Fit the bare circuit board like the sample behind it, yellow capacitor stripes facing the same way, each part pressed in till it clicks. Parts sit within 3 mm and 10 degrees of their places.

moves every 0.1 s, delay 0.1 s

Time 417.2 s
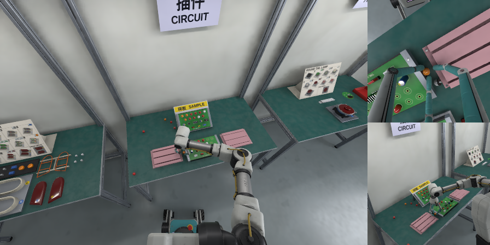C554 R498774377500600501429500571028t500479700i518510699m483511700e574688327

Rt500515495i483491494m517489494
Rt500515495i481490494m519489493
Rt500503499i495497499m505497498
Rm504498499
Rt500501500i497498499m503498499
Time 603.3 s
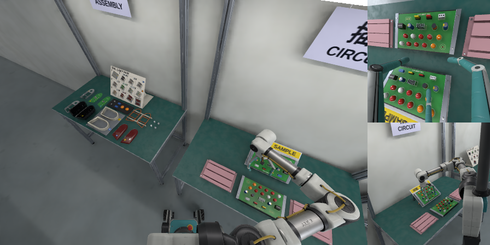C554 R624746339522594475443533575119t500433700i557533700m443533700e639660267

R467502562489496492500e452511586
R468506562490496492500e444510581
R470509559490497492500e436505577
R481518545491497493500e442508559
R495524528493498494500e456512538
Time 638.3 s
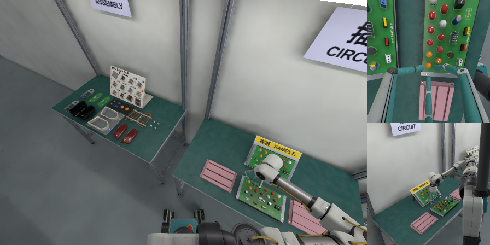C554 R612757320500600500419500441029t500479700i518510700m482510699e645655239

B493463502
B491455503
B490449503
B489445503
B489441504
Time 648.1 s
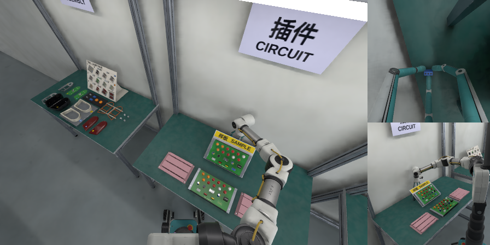C554 R605774400501600500405501469020t500484700i514508700m485509699e609673311

Rt500505500i495497500m504498500
Rt500505500i495497500m500499500
Rt500504498i493497497m507496497
Rt500512495i483492492m519489492
Rt500520491i474487486m531482485
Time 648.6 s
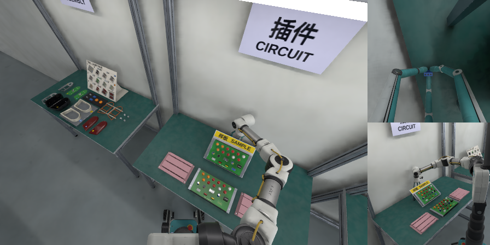C554 R605774400501600500405501469011t500490699i509504699m486508700e609673311

Rt500518493i478491490
Rt500511496i485498495m524483489
Rt500510497i483495493m521483490
Rt500510496
Rm521482490
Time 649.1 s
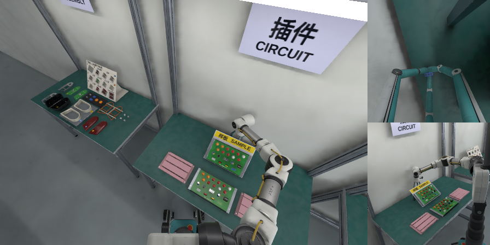C554 R605774400501600500405501469006t500492698i506499697m489509699e609673311

hold
hold
R504494497501501502500i482497493m521483490
R510490495503503505500
R521489490505505510500e521495481
R528491485507506514500i481498492m520482489
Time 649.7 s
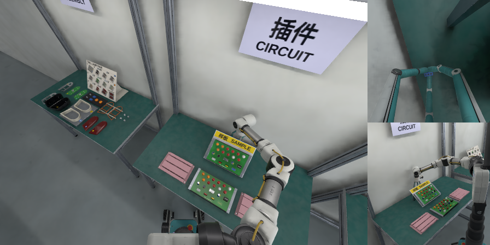C554 R607773400498600501405499470006t500492698i506498697m489508699e611672309

R534494481508507516500
R536497479507506515500
R536498478505505510500
R535497479502504505500t500511496i480499492
R533497478500503502500
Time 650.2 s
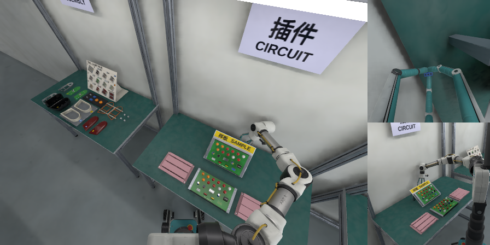C554 R619771394479597512404482478006t500492698i506498697m488508699e623672296

R533496479
R533495478499502500500
R533493478e507495490
R532492477499501499500
R532490477499500498500
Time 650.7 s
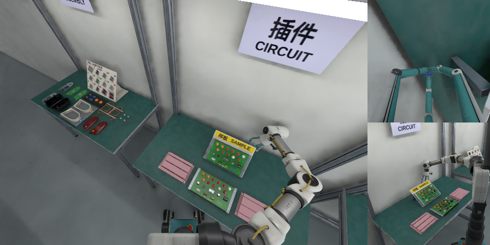C554 R634770384477597513404480482006t500492698i505499697m487507699e628671289

R527487476498500496500t499510497i480499492m523483489
R522483473497500494500
R511480471496500493500
R503479469495500492500
R493479469495500491500
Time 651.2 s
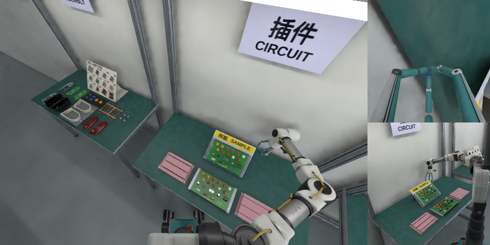C554 R646764374484598510403485483006t500492698i505499697m487507699e634666280

R488481471495500491500
R489487479t499510497i480500492m524483488
R494493490498500497500
R498497497
hold
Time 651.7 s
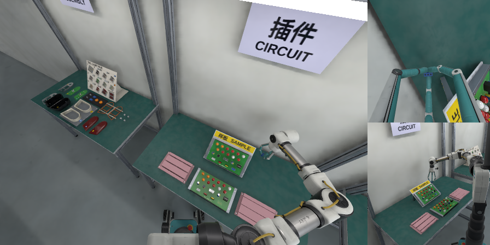C554 R644758363494600504402495483006t500492698i505499697m487507699e638662271

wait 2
Rt499509497m525483488
hold
R498499500
hold
Rt499508497i479501492m526483487
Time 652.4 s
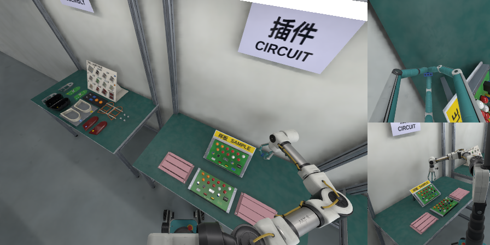C554 R644758363494600504402495483006t500492698i505499697m487507699e638662271

hold
hold
B497501500
B490505500
B479511500
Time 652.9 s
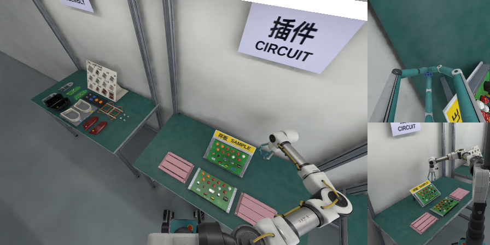C554 R644758363494600503402495483006t500492698i505499697m487508699e637663271

B468517500
B458523500
B450527499
R497497498 B445529499
B442530499
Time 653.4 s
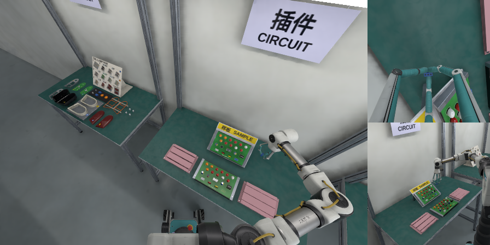C554 R642758363494600503402495483006t500492698i505499697m487508699e638662273

B442530500
B444529500
B448527499
B455524499
B464519499
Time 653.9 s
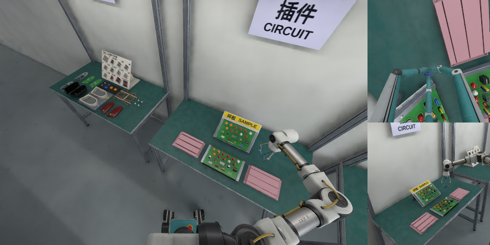C554 R644758364494600504402495483006t500492698i505499697m487508699e640663274

B474513500
B485508500
hold
hold
hold
